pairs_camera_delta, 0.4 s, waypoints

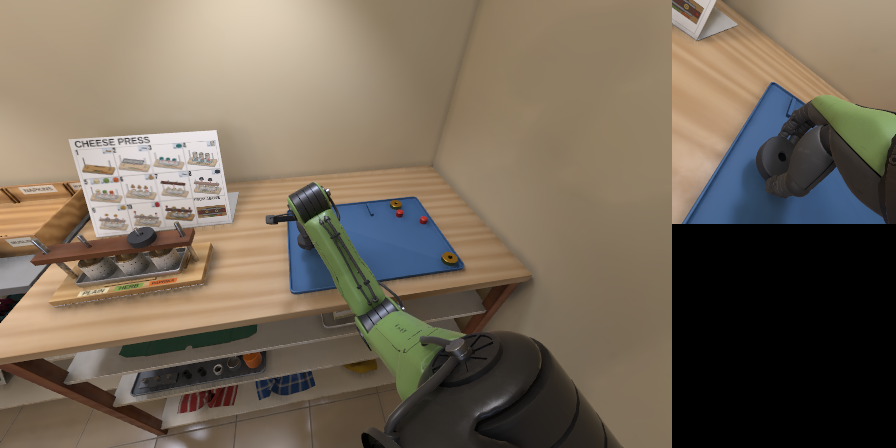R -80 38 712, 1 75 66, -12 -65 75, 49, tips 15 13 125, 24 78 126, 6 77 125, -10 40 60. Base. Head -38 41. Camera 1431, 0 -75 -66

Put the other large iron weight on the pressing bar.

position x=-107 y=-36 z=-55 rotation rx=-0.5 ry=-15.7 rz=-12.7 grip=-14 thumb thumb_x=+2 thumb_y=+36 thumb_z=-9 index index_x=-2 index_y=-20 index_z=-4 middle middle_x=+0 middle_y=-17 middle_z=-5 ring ring_x=+0 ring_y=+1 ring_z=-3 | base forward=+0 left=+0 turn_left=+0.0 | head pan=+0.1 tilt=+0.1
